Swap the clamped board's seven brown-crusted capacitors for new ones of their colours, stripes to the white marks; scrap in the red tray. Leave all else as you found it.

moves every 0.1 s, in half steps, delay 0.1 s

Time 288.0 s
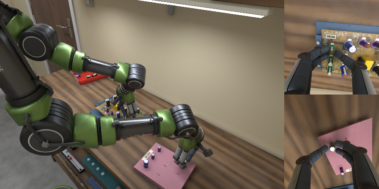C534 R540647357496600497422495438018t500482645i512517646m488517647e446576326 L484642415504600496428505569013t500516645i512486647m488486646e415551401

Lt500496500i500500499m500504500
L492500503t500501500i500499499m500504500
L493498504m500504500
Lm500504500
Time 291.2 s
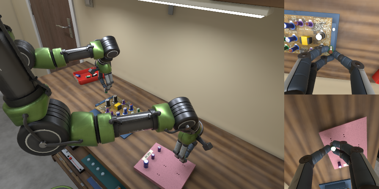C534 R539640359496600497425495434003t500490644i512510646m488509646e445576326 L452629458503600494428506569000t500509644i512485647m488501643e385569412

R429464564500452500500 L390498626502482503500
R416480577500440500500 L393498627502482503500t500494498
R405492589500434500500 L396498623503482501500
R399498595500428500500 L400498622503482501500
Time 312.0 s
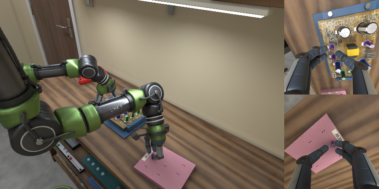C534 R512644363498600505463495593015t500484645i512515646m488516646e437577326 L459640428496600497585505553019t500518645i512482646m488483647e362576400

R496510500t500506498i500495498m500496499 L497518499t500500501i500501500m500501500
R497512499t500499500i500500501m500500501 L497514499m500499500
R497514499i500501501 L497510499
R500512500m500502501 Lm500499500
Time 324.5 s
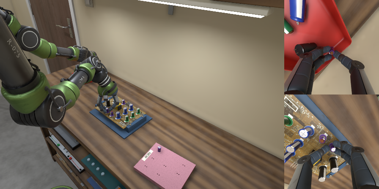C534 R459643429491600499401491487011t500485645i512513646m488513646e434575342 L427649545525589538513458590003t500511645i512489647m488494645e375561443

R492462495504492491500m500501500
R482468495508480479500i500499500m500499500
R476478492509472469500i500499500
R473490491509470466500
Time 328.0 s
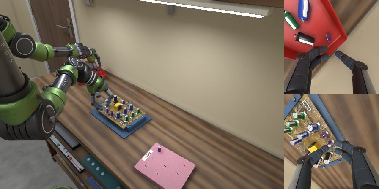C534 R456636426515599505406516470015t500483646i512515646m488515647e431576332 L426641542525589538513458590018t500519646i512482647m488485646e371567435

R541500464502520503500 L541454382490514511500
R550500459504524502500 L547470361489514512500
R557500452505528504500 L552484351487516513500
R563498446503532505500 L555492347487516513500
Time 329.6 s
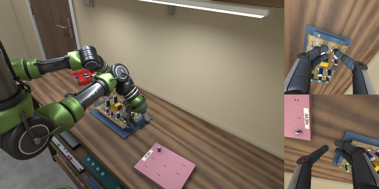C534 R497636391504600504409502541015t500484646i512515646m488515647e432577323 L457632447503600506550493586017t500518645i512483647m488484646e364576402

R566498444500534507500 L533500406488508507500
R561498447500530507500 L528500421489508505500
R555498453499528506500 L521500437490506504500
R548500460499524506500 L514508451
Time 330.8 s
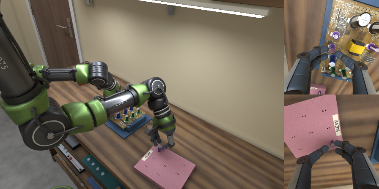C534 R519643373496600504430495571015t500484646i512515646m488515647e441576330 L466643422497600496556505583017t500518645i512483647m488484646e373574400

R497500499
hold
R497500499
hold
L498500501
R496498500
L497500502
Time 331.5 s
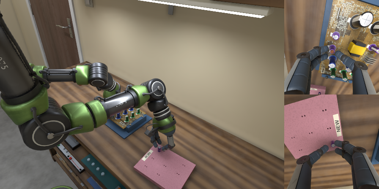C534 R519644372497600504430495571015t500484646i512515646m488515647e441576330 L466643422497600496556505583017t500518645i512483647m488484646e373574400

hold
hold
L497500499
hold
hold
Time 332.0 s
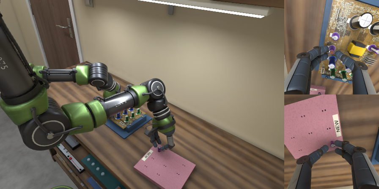C534 R519644373497600504430495571015t500484646i512515646m488515647e441576330 L466644422497600496556505583017t500518645i512483647m488484646e373574400

R497500499500504500500 L496498500
R496500500500508500500
R496504500500510500500 L497498502
R496506500500510500500
R497510499
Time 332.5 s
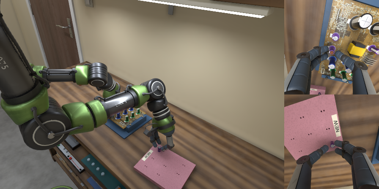C534 R519644373497600504433495574015t500484646i512515646m488515647e441576330 L466644422497600496556505583017t500518645i512483647m488484646e372574400

R498510501
R500512500
R498512501
R497510499
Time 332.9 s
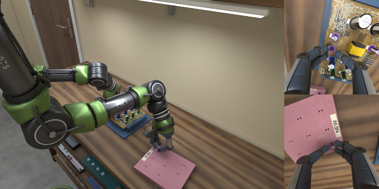C534 R518646373497600504435495576015t500484646i512515646m488515647e442576331 L466644422497600496556505583017t500518645i512483647m488484646e372574400

R497506499
hold
hold
hold
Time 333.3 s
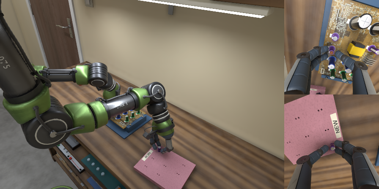C534 R518648373497600504435495576015t500484646i512515646m488515647e442576331 L466644422497600496556505583017t500518645i512483647m488484646e372574400

L497498499502498499500t500497500i500504500m500503500
Lt500496500i500505500m500504500
Lt500496500i500506500
L497500499t500496500i500506499m500504500
L498500501t500496500i500501499m500504500
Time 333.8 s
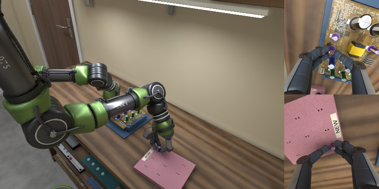C534 R518648373497600504435495576015t500484646i512515646m488515647e442576331 L465643422497600496556504583010t500514645i512487647m488487646e372574400

L499498503t500496500m500504500
L500498504t500501500m500504500
L500500504i500501500m500504500
Li500501500m500504500
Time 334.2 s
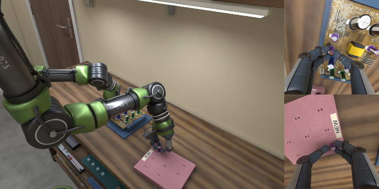C534 R518648373497600504435495576015t500484646i512515646m488515647e442576331 L466644423497600496555505583006t500512645i512486647m488492646e372574400

L501498502t500494498i500505499m500503499
L501496502t500481492i500515494m500511494
L501494502t500472484i500523489m500518489
L498490501t500475485i500524488m500517490
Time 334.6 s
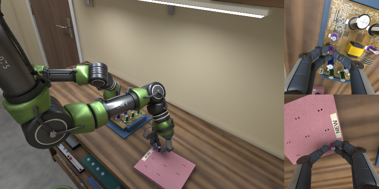C534 R518648373497600504435495576015t500484646i512515646m488515647e442576331 L466644423497600496555505583000t500508644i512486647m488498644e373574400

L500488500t500483490i500522490m500510495
L500484500t500487493i500521491m500506497
L499482498t500484491i500523489m500509496
L497480499t500481489i500526487m500511494
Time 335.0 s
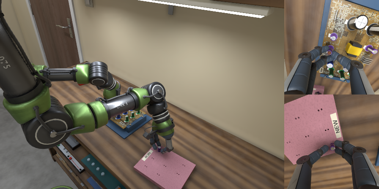C534 R518648373497600504435495576015t500484646i512515646m488515647e442576331 L466642423497600496555504583000t500506643i512486647m488501642e373574400

L497482499t500482490i500525488
L497488499t500487494i500520491m500506497
Lt500493497i500516493m500502499
hold
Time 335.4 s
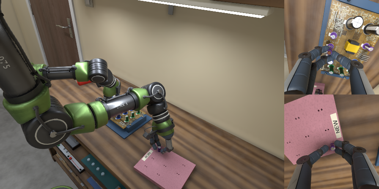C534 R518648373497600504435495576015t500484646i512515646m488515647e442576331 L466639423497600496556504583000t500506643i512486647m488501643e372574400

Lt500492497
L497498499
Rt500504500i500496500m500496500 L497496499t500493498i500513495m500501500
R499498498t500505500i500495500m500495500 L497488499t500496499i500511496m500499501
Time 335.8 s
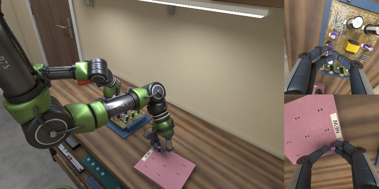C534 R518648373497600504435495576015t500484646i512515646m488515647e442576331 L466639423497600496556504583000t500507643i512486647m488500643e372574400

Rt500505500m500495500 L497478502t500498499i500509496m500498501
Rt500502499i500499499m500498499 L494464509499492498500t500499500i500508497m500497501
Rt500504498i500497499m500496499 L490454521499480498500t500500501i500507497m500497501
Rt500504498i500497499 L476452544496462498500i500506498m500496501
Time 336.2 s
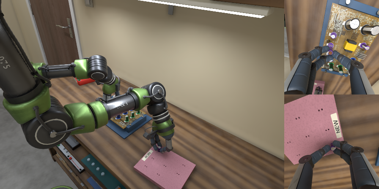C534 R519648373497600504435495576006t500488645i512511646m488511646e442576331 L466635424498600496554504584000t500509645i512486647m488498644e372574400

R498496501t500504499 L460460568496446498500t500499500m500497501
R498488501 L442476591493430497500i500505499
R497474502 L429488609492416498500
R493456504500496500500i500497499 L421494621491402496500
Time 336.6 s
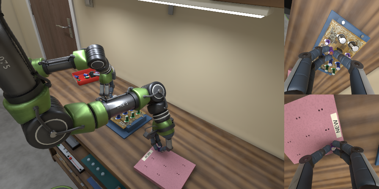C534 R519647373497600504435495576003t500490645i512510646m488509646e442576331 L459629436501600493524507597003t500510646i512487647m488495645e371575402

R486440511500490500500 L416498629491394494500
R472432523500480500500 L416498633492386491500
R457430537500468500500 L416500633494382487500
R435440555499452503500 L417500635496380486500t500497498i500505498
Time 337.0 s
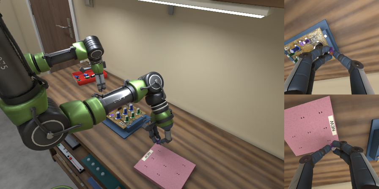C534 R516637375496600504429495571003t500490645i512510646m488509646e440576330 L446629458512599490463513592003t500511646i512487647m488495645e370574407

R421454569499440503500 L417500635498380485500t500496498i500506498m500501500
R407474580499430503500 L417498635499382487500
R400488589501424502500 L420498631501384487500
R397498591501420502500 L423498629502390489500
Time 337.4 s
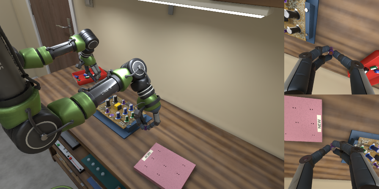C534 R503630387495600501409495542003t500490645i512510646m488509646e436577327 L433629482524597501413521545002t500510645i512487647m488495645e370573414

R397500591501420502500 L427500624502394489500
R397500591501420502500 L432502617502402489500
R398500593502420503500 L435504607501408490500
R399500590502422503500 L442512591500418493500
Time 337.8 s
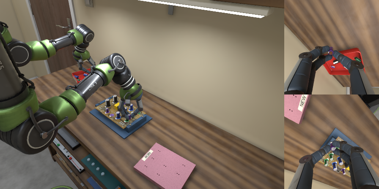C534 R486630404494600498400494496003t500490645i512510646m488509646e433577326 L422629504525595517405528487002t500510645i512487647m488496645e372570425

R404502587502426503500 L448518575497428495500t500497499i500505498
R415510575502434503500 L458526557495440496500
R431522563502446503500 L467530545495450496500
R450538544502460503500 L476532529495462496500
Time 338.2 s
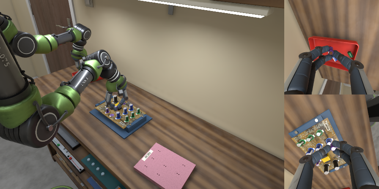C534 R470631418494600495411493455003t500490645i512510646m488509646e434577329 L413633517519595525419530449002t500510645i512487647m488496645e374565436

R466544529501474502500 L484530520496472498500
R482542513503486501500 L491526513498482497500
R492534503 L497518507499490498500
R499520498
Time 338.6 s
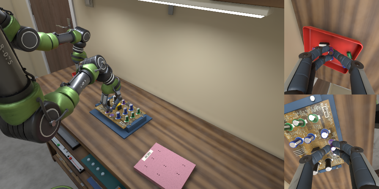C534 R465638424494600495419493441003t500490645i512510646m488509646e434576332 L411639521517595525429530436002t500510645i512487647m488496645e374562443

hold
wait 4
L501498497
R502498496
hold
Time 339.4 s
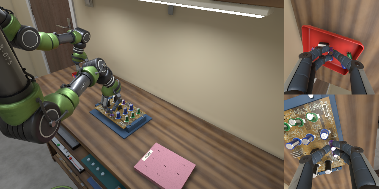C534 R465640424494600496419493441003t500490645i512510646m488509646e434576332 L411640521517595525430530435002t500510645i512487647m488496645e375561444

hold
hold
R502500499499502503500 L497500492
R502502499500504504500 L494504487
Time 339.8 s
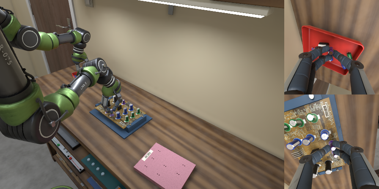C534 R465640423494600496419493441003t500490645i512510646m488509646e434576331 L411640521517595525430530435002t500510645i512487647m488496645e375561444

R502504499499506506500 L490512485
R502504499 L491518486
R500504500 L494526490
R499504498 L497532495
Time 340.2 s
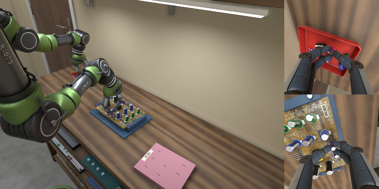C534 R465641424491600495418490444003t500490645i512510646m488509646e434576332 L409642519517595525430530435002t500510645i512487647m488496645e374562442

R499506498 L498536497
L499534498
L500526496
L501516497
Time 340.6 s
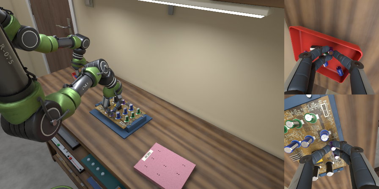C534 R465642424491600495418490444003t500490645i512510646m488509646e434576333 L409648519517595525430530435002t500510645i512487647m488496645e374561443

hold
hold
hold
R501502497t500504499i500497499m500496498
Rt500506497i500495498m500494497
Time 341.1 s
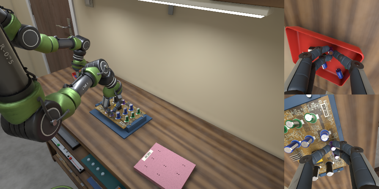C534 R465642424491600495418490444003t500490645i512510646m488509646e434576333 L409650519517595525430530435002t500510645i512487647m488496645e375560444

R501504497t500507497i500494498
R499504498
R498506497
R498508497
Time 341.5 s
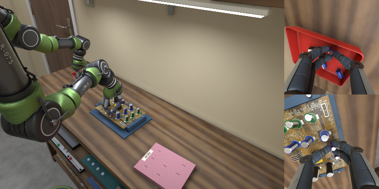C534 R465642424491600495418490444001t500491644i512509646m488508645e434576333 L409650519517595525430530435002t500510645i512487647m488496645e375560444

R500508496
R500510496501500502500
hold
hold
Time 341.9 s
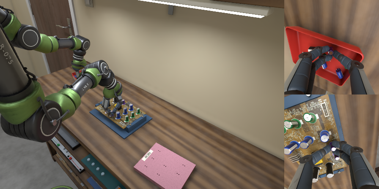C534 R465643424491600496418490444000t500491644i512509646m488508645e434576333 L409650519517595525430530435002t500510645i512487647m488496645e375560444

hold
hold
Rt500505498i500496499m500496499
R500502496t500500499i500500499m500501500
R500500496t500495501i500504501m500505501
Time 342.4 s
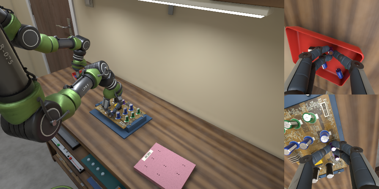C534 R465643424491599496418490444000t500491644i512509646m488508645e434576333 L409650519517595525430530435002t500510645i512487647m488496645e375560445

R500498496t500493502i500506501m500506501
R498490497t500493502i500506501m500507501
R498480497
R496468493504494495500t500498500i500502500m500502500
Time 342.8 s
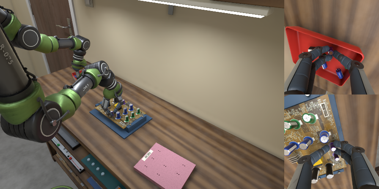C534 R465643423491599496418490444011t500485645i512514647m488514646e434576332 L409650519517595525430530435002t500510645i512487647m488496645e375561444

R492462491510488489500
R485470484518478479500m500499500
R481480481522470474500i500499500
R482492478521468473500
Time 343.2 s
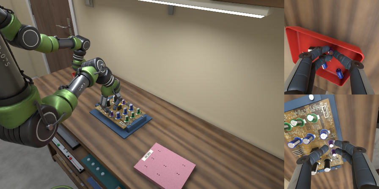C534 R464638423496600500421497439015t500483645i512516647m488516646e433577327 L409650519517595525430530435002t500510645i512487647m488496645e375561444

R484496482518474477500
R490498488512484485500 Li500504499
R496500493
L499500498
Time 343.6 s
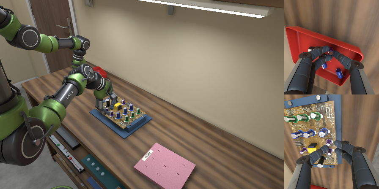C534 R461637420510599511433515428015t500483645i512515647m488515646e431577316 L409650519517595525430530435002t500510645i512487647m488496645e375560444

hold
hold
R498506497
R498512497
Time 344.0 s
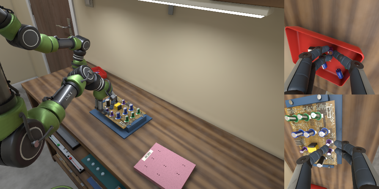C534 R462637420510599512433516427015t500483645i512515647m488515646e430577315 L409650519517595525430530435002t500509645i512486648m488496645e375560445

R498516497
R499514498
R501510497
R501508497
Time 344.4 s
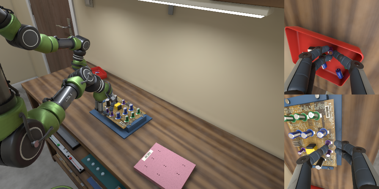C534 R461639420510599512433515427015t500483645i512515647m488515646e430577315 L409650519517595525430530435002t500509645i512486648m488496645e375560444

R500510496
R498512494
R498514494t500501500
R498514494
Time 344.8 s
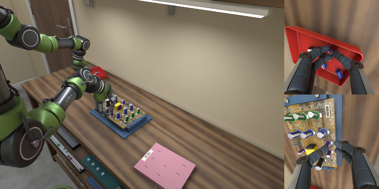C534 R461640420511599512433516427014t500483645i512515647m488515646e430577315 L409650519517595525430530435002t500509645i512486648m488496645e375560445

R498514494
Rt500500501
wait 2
R498510494t500500502 Lt500499499i500503499
R500506496 L502496499t500501500i500501500
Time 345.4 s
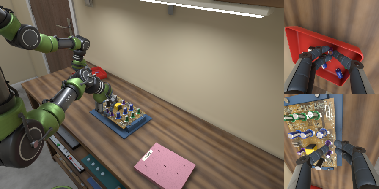C534 R461640420511599513434517427014t500484645i512515647m488515646e430577315 L409650519517595525430530435002t500509645i512486648m488496645e375560445

R498502497 L502494499t500502500i500498500m500498500
R499498498 L501490497t500503500i500497500m500497500
R499488498 L499482498t500504500i500496500m500495500
R499474498 L499470498t500505500i500495499m500491500
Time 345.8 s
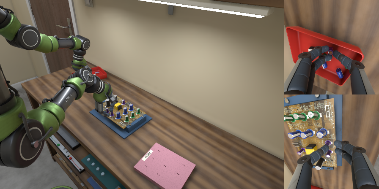C534 R461639420511599512433516427014t500484646i512515647m488515646e430577315 L409649519517595525430530435005t500511645i512484648m488495645e375560444

R496452493 L498450504i500499499m500491501
R489434486t500500499 L496432509t500503500i500501499
R477418472 L493418523m500496501
R468410461 L490410537
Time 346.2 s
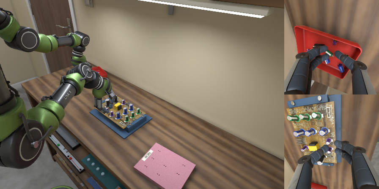C534 R461633419510599512433516427014t500484647i512515647m488515646e430577314 L409643520517595525430530435015t500516645i512482647m488486646e374562442

R461410454 L489410547m500498501
R458418453 L491418549
R465436460 L492436540
R474456469 L493456530
